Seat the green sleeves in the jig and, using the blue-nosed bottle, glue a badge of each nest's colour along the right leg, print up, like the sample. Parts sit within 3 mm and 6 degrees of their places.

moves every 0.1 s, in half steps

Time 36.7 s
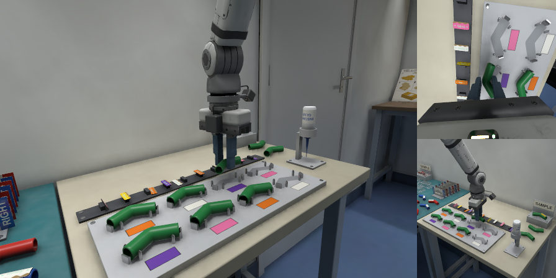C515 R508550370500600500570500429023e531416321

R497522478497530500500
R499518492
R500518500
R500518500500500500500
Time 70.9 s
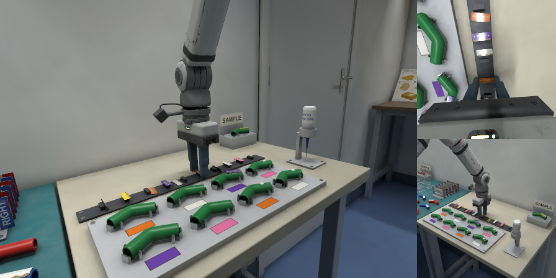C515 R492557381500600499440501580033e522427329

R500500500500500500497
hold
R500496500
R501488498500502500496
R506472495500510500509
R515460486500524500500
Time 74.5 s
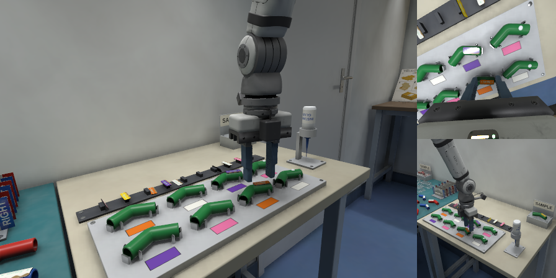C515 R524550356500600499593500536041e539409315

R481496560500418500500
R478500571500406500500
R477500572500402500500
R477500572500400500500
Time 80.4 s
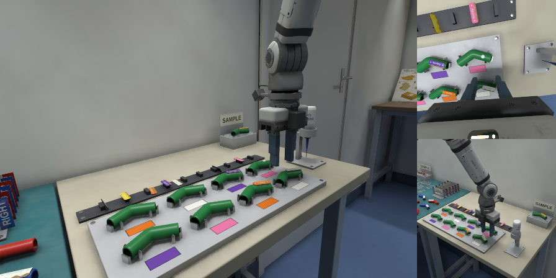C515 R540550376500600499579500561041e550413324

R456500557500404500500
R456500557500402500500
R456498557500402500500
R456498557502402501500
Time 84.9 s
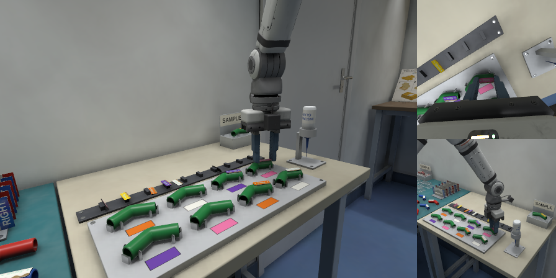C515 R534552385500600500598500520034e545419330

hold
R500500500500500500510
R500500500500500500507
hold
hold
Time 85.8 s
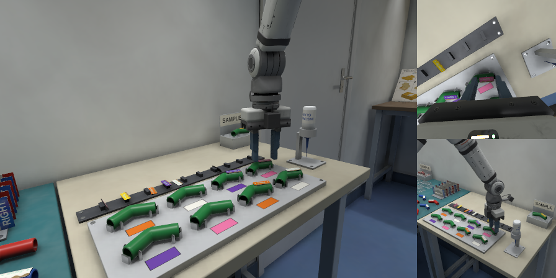C515 R534551385500600500598500521041e546418329

R524472508500446500500
R534472510500424500500
R541472512500410500505
R542472514500404500500
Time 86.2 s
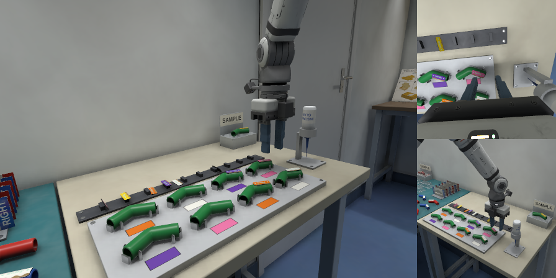C515 R540545387500600500576500565041e550416327

R542474514500404500500
R542474514498404499500
R542472514500404500500
R542472514500404500500
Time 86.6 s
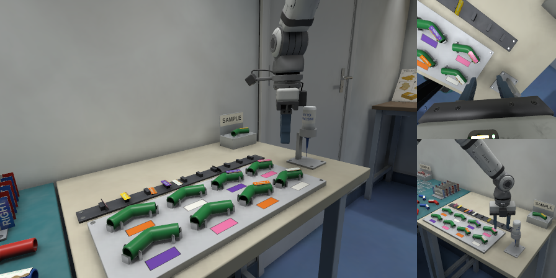C515 R547541389500600499527501596046e555414326

R541474512501406498500
R541474512501406498500
R536478512500416500500
R530482510500434500500
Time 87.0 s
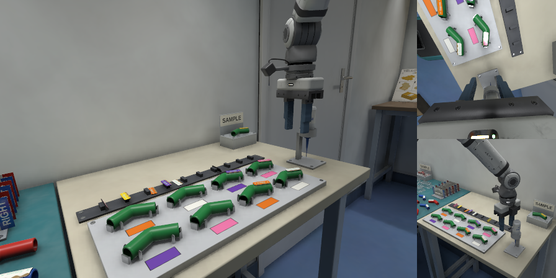C515 R556535392500600500462500593046e559413324

R518488506500458500500
hold
hold
R500500500500500500500
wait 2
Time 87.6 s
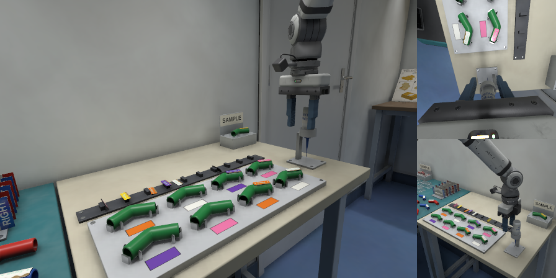C515 R559533393500600499440500580046e560412324

R516500512
R531500523
R537500527
R531500523
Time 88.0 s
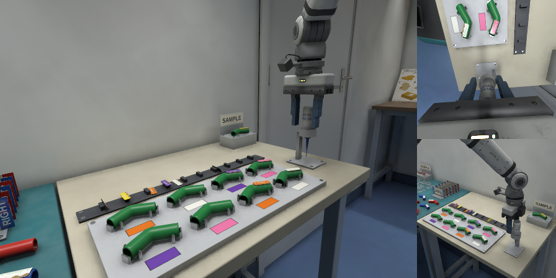C515 R563533397500600499440500580046e562414326

R521500515
R511500508500500500484
R505500504
hold
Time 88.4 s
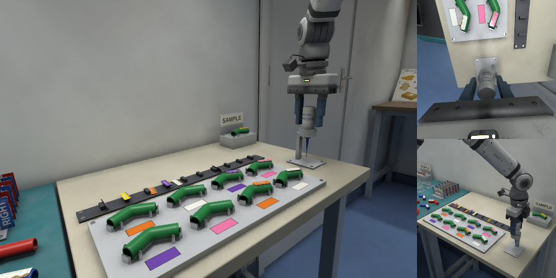C515 R566533399500600499440500580042e563416328

hold
hold
hold
R500496500
R500472500
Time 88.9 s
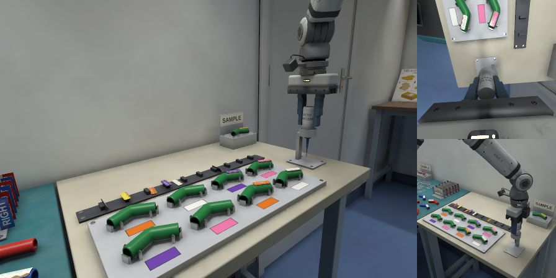C515 R567533399500600499440500580031e563415327

R500444500
R498414499
R496400495
R478408486
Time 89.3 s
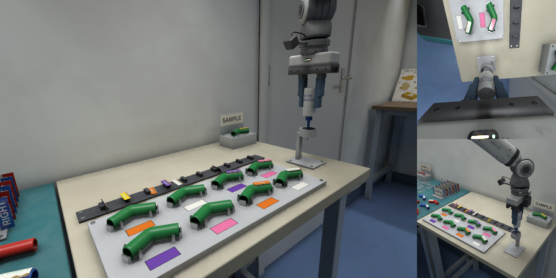C515 R566518399500600499440500580031e563410321

R456430472
R429466455
R412494445
R400512436
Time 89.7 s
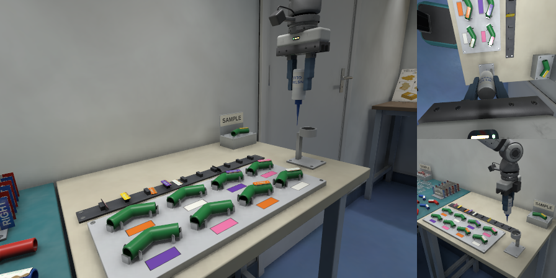C515 R554510391500600500440500580031e558403311

R393518433
R391520432500500500500
R389520431
R392520431
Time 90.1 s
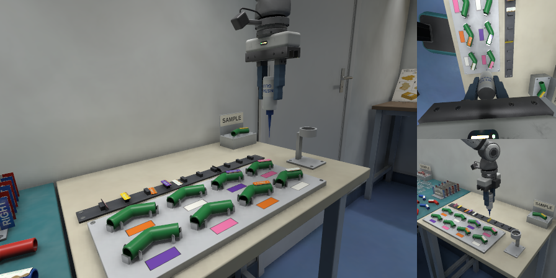C515 R535513379500600500440500580031e550400304

R392520431
R391520432
R389520431
R389518431
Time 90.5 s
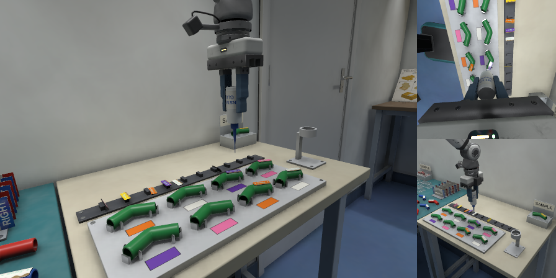C515 R510518363501600500440500580031e541399299

R391518429
R391520432
R391520432
R391520435
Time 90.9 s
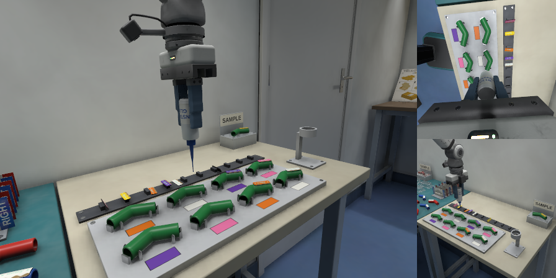C515 R488522349501600500440501580031e531400295

R396520436
R418522450499500502500
R443524466
R472516484
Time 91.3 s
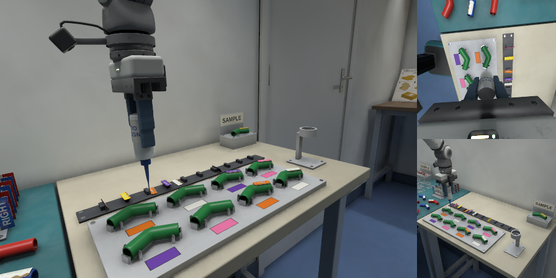C515 R472526338501600500440501580031e522403294

R489506494
hold
hold
hold
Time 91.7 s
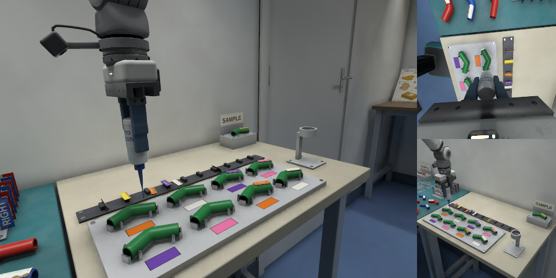C515 R470527337500600499440501580031e521404294

R500508500
R500516500
R500516500
R500504500
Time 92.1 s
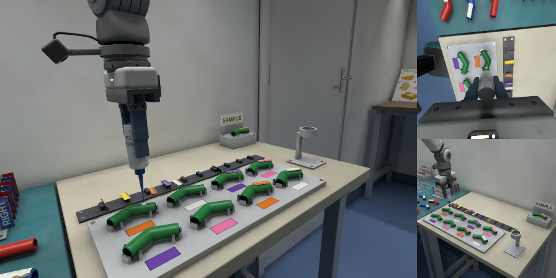C515 R470530337500600499440501580031e520405295

R502490497
R506484492
R519488474
R533494455
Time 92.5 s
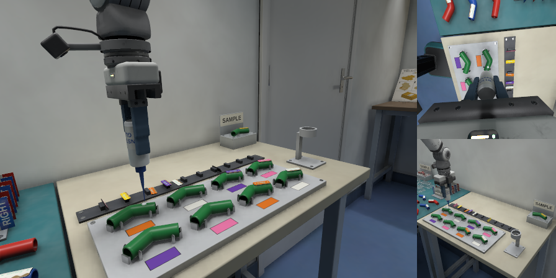C515 R472528335500600499440501580031e522403293

R544498440
R545498439
R539500447
R530500460
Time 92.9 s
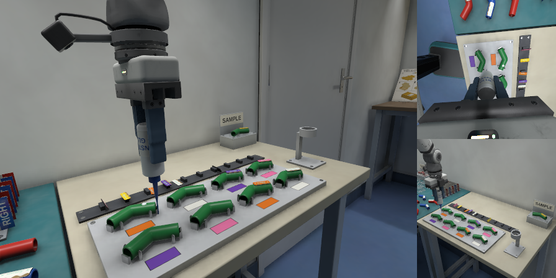C515 R480527324500600500440500580031e528398286

R517508477
R506514492
R501512498
hold
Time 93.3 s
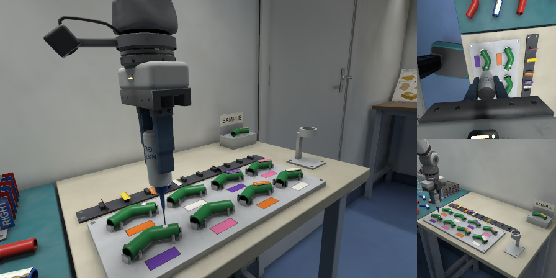C515 R483529321500600499440501580031e528398285

R502492501
R510484507
R534486528
R564494547
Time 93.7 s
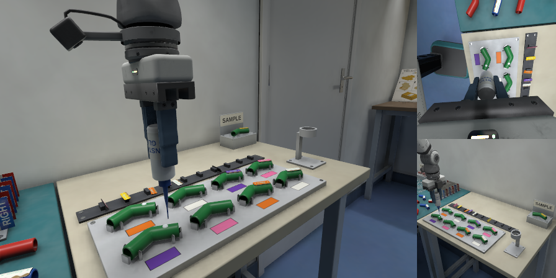C515 R485527323500600500440500580031e531397285

R584500562
R584500562
R569500548
R548500533
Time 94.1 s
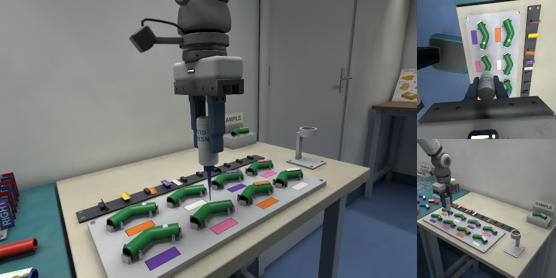C515 R501527334500600499440501580031e537396289

R524506518
R508514506
hold
hold
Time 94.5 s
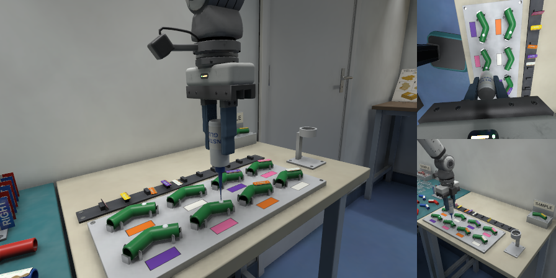C515 R504529337500600499440501580031e537397291

R498492503
R494484508
R480486527
R467494545
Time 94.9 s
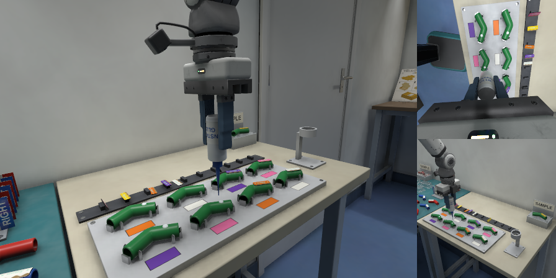C515 R503527338500600499440501580031e537397291

R456500560
R455500561
R462500552
R472502539
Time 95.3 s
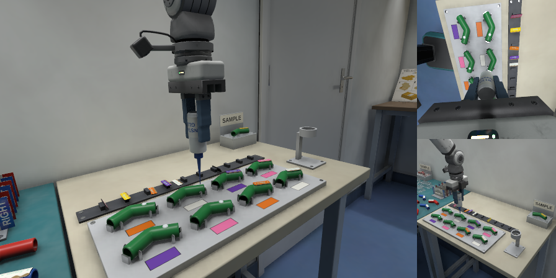C515 R494527350500600499440501580031e532402299

R483508523
R494514508
hold
hold
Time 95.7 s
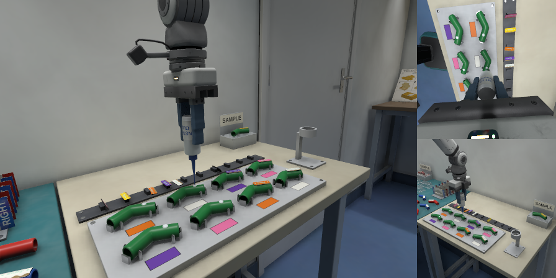C515 R491530353500600499440501580031e530404302

R500490500
R500482500
R500484500
hold
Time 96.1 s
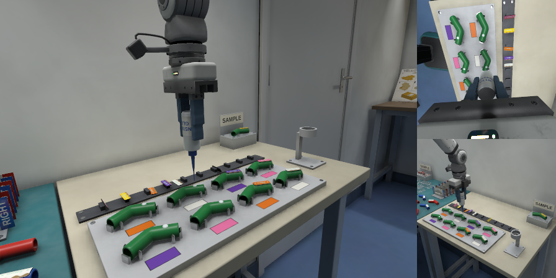C515 R491527353500600499440500580031e531403300

hold
hold
R533490519
R568480540
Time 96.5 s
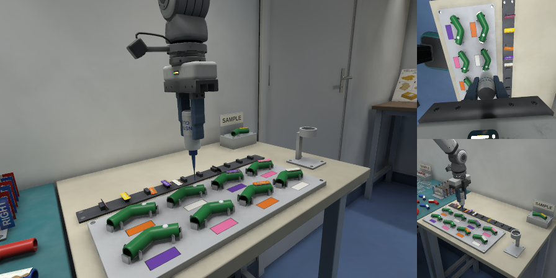C515 R492527353500600499440501580031e532402301

R599472558
R609468565
R613466569
R615468570
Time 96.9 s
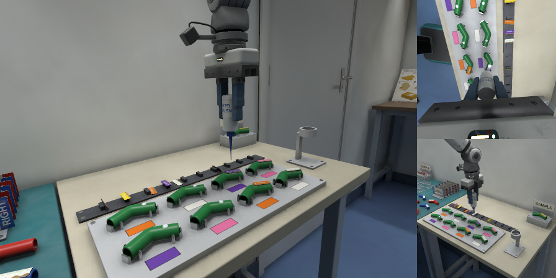C515 R514521367500600499440500580031e542401303

R616468568
R616468568
R616466568
R615468570
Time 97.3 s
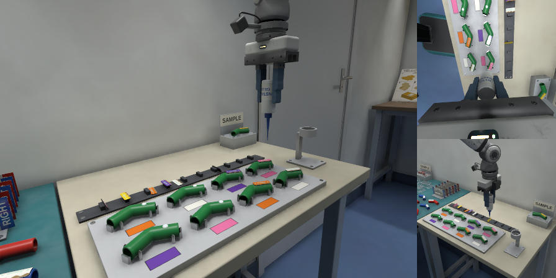C515 R537514381499600499440500580031e551401307

R612470567
R609476565
R601486559
R585502550
